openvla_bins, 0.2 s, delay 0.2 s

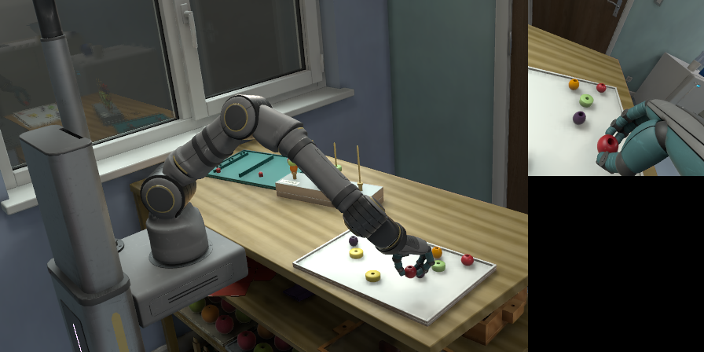R 303 194 1246, 8 77 63, 98 -16 7, 20, tips 13 22 104, 20 55 105, 5 55 105. Base. Camera 746, -12 -92 -37

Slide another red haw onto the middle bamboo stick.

126 102 156 126 119 124 14 128 128 128 128 128 128 128 128 128 128 128 128
